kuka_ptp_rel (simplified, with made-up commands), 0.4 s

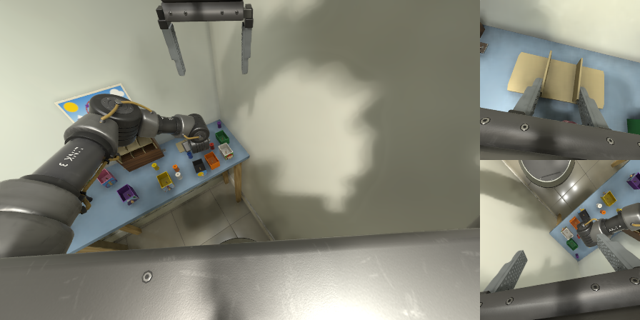R joints 157 -9 -131 89 -28 67 -158, 440 30 513, 0 0 -100, 0 100 0, 110. L joints 80 8 -124 73 -61 -44 10, 664 210 26, 61 35 -71, 49 -87 0, 53. Torso joints 735. Base. Camera 120 -4 670, 55 -3 -84, -6 -100 0

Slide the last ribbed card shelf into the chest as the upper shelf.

R: PTP_REL {A1 0.03, A2 0.02, A3 0.04, A4 0.06, A5 -0.01, A6 -0.03, A7 0.03}
L: PTP_REL {A1 3.51, A2 3.74, A3 1.94, A4 13.65, A5 -10.98, A6 -3.12, A7 11.57}
L: GRIP(50.4)
